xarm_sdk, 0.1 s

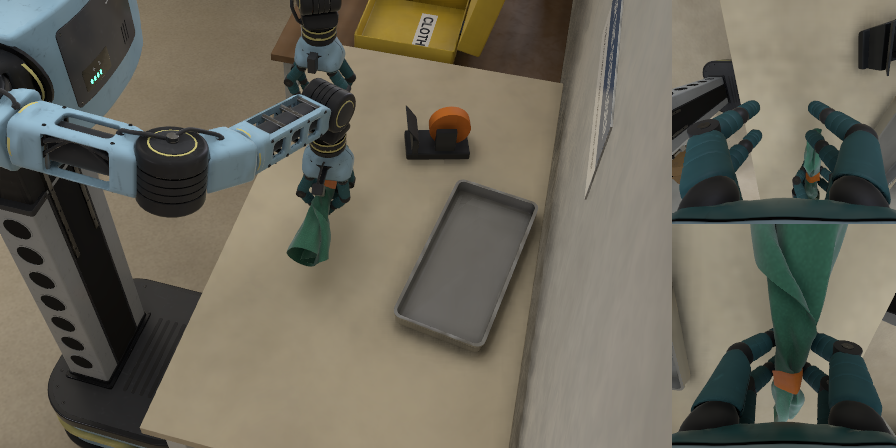R 476 20 92, 0 0 -100, -99 -10 0, 0, tips 19 -1 131, 19 16 130, -19 12 132, -19 -5 131. L 408 199 163, 0 0 -100, 100 0 0, 49, tips 19 33 131, 19 -33 131, -19 -34 131, -19 33 131. Base. Camera 750 -859 1145, -18 61 -77, 96 28 0
right.set_servo_cartesian([475.8, 20.4, 92.3, -179.9, 0.1, -84.0])
right.set_gripper_position(2)
right.move_thumb(18.7, -1.0, 130.6)
right.move_index(18.6, 15.6, 130.4)
right.move_middle(-18.6, 12.2, 131.6)
right.move_ring(-18.6, -4.7, 131.2)
left.set_servo_cartesian([408.0, 198.7, 162.9, 179.8, 0.1, 89.7])
left.set_gripper_position(376)
left.move_thumb(18.7, 32.7, 130.9)
left.move_index(18.6, -32.9, 130.9)
left.move_middle(-18.6, -33.5, 130.7)
left.move_ring(-18.6, 33.4, 130.6)
base.move(0.0, 0.0, 0.0)

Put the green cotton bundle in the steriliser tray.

right.set_servo_cartesian([537.2, 20.3, 100.5, -178.4, -0.2, -86.5])
right.set_gripper_position(0)
right.move_thumb(18.5, 11.0, 124.1)
right.move_index(18.6, -2.0, 122.9)
right.move_middle(-18.6, -9.7, 121.3)
right.move_ring(-18.6, 14.4, 120.3)
left.set_servo_cartesian([397.9, 199.5, 198.2, 180.1, 0.0, 89.7])
left.set_gripper_position(377)
left.move_thumb(18.7, 32.9, 130.9)
left.move_index(18.6, -33.0, 130.9)
left.move_middle(-18.6, -34.0, 130.6)
left.move_ring(-18.6, 34.0, 130.5)
base.move(0.0, -0.1, 0.0)
